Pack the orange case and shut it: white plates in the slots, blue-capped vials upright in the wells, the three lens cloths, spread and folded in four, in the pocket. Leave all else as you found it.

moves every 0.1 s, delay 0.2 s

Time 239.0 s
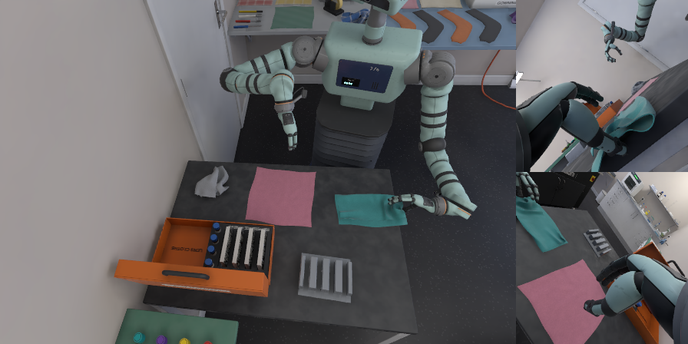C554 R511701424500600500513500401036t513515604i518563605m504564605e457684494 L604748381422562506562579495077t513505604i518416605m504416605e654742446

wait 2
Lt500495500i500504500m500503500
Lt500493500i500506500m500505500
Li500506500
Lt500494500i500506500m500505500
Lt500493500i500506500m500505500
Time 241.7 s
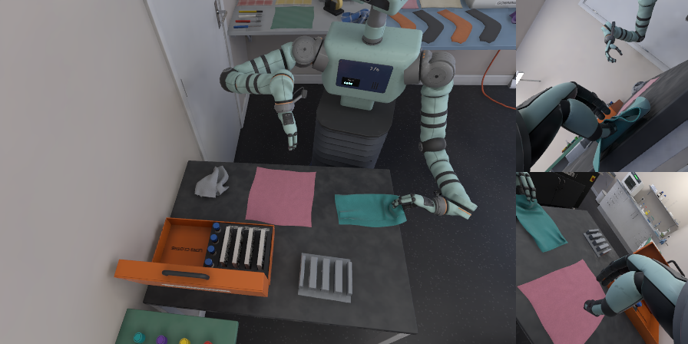C554 R511701424500600500513500401036t513515604i518563605m504564605e457684494 L604748381422562506562579495013t513475604i518450605m504449606e654742446

Lt499496500i500505500m500506500
Lt499496500i500505499m500506499
Lt500495500i500506499m500506500
Lt500495500m500506500
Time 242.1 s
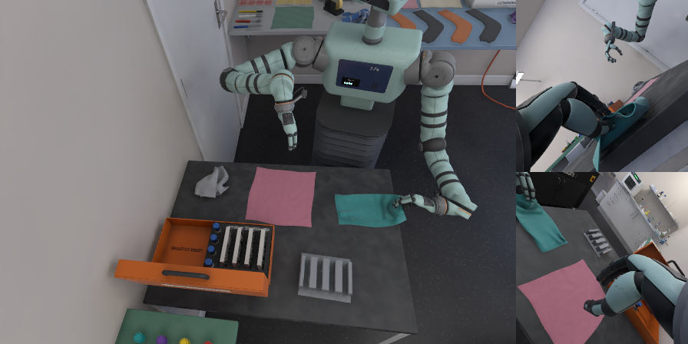C554 R511701424500600500513500401036t513515604i518563605m504564605e457684494 L604748381422562506562579495003t513471604i518456606m504456606e654742446

Lt500494500i500505499
Lt500494498i499503499m500503498
Lt501484495i498509496m500506496
Lt502477491i498514494m500509495
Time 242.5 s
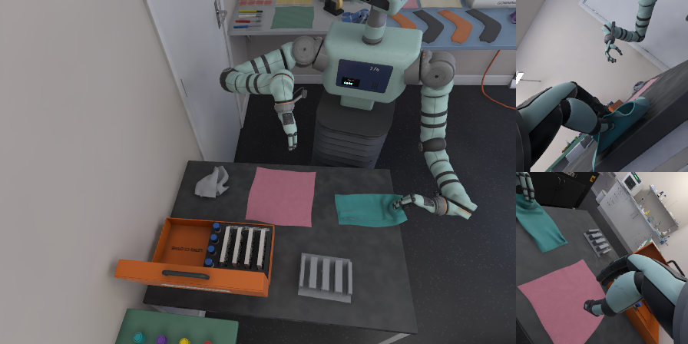C554 R511701424500600500513500401036t513515604i518563605m504564605e457684494 L604748381422562506562579495000t513471606i519458606m504460607e654742446

Lt503474489i498516492m501509495
L501499501
hold
L501500501
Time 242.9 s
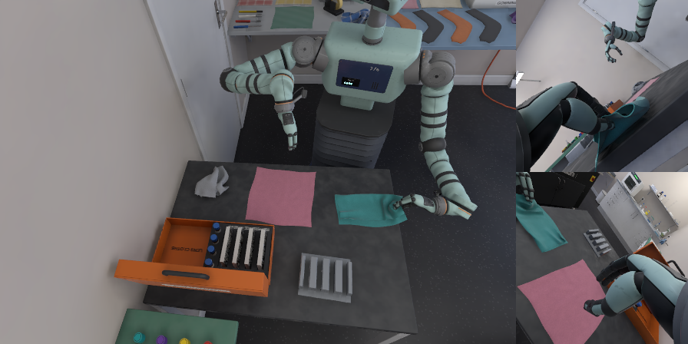C554 R511701424500600500513500401036t513515604i518563605m504564605e457684494 L604748381422562506562579495000t513470605i517458605m503461606e654742446

Lt502475490i498516493
L501499500
L501499500
L501500501
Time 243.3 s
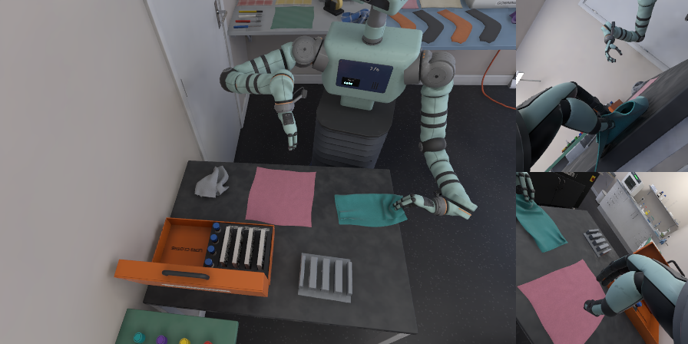C554 R511701424500600500513500401036t513515604i518563605m504564605e457684494 L604748381422562506562579495000t513470606i518459605m502462605e654742446

hold
L501499501
L502500501
hold
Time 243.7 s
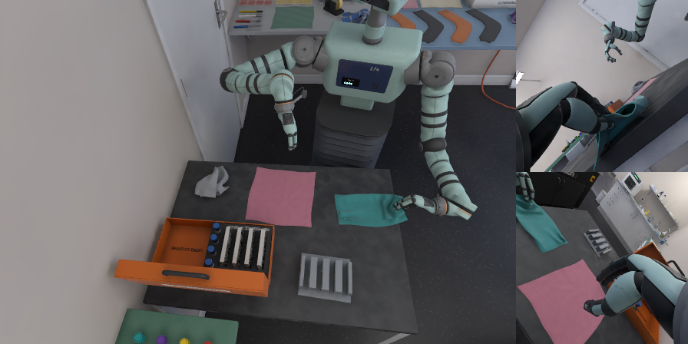C554 R511701424500600500513500401036t513515604i518563605m504564605e457684494 L605749381422562506562579495000t513470606i518459605m502462605e655742446

hold
L501499501
L501500501
hold
L501499500
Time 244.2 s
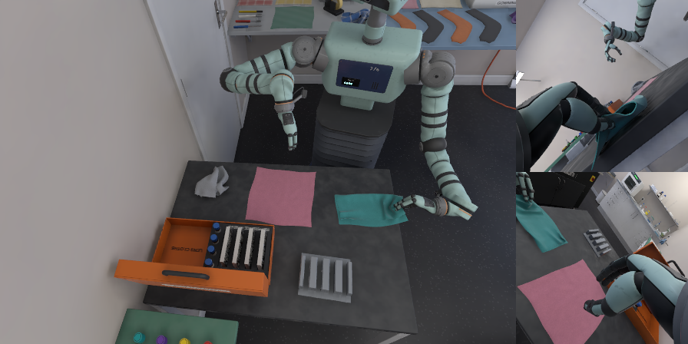C554 R511701424500600500513500401036t513515604i518563605m504564605e457684494 L605749381422562506562579495000t513470606i518459605m502462605e655742446

L501500500
L501500501
hold
L502499501
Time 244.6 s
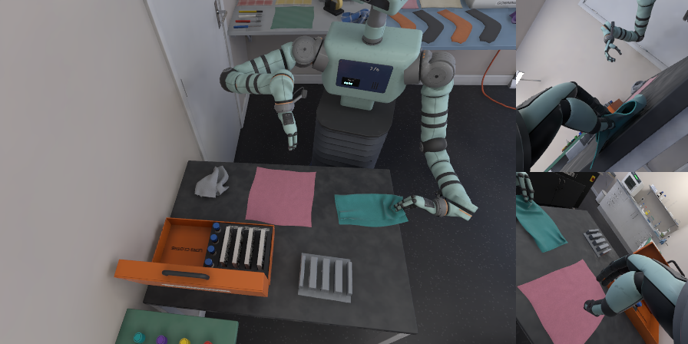C554 R511701424500600500513500401036t513515604i518563605m504564605e457684494 L605750381422562506562579495000t513470606i518459605m502462605e655742446

L502500501
hold
L501499501
L501499501
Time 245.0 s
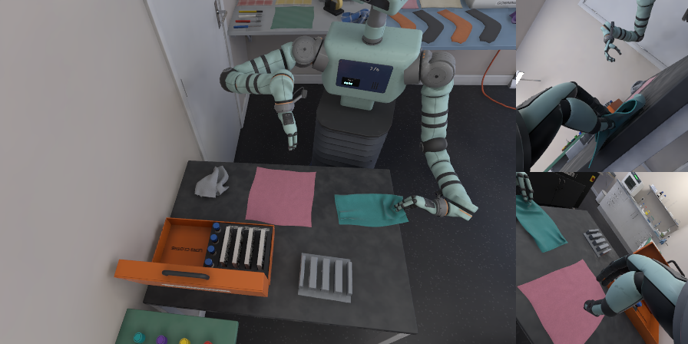C554 R511701424500600500513500401036t513515604i518563605m504564605e457684494 L606750381422562506562579495000t513470606i518459605m502462605e655742446

L501500501
hold
L501499500
L501499500
L501499501
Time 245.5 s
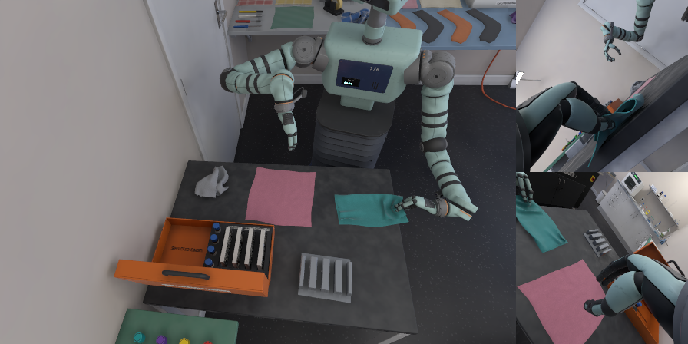C554 R511701424500600500513500401036t513515604i518563605m504564605e457684494 L606751381422562506562579495000t513470606i518459605m502462605e655742446

L501499501
hold
hold
L497491501500500497500
L493483502500500494500
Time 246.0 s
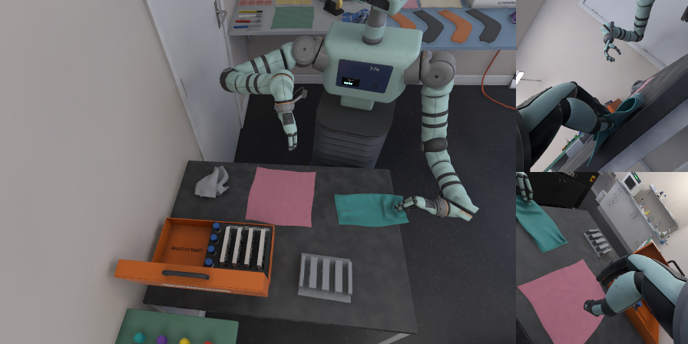C554 R511701424500600500513500401036t513515604i518563605m504564605e457684494 L607751381422562506562579495000t513470606i518459605m502462605e655742446

L490475502499500491500e500499497
L487468502499500489500e500497493
L484465502499500489500
L483466503499500489500
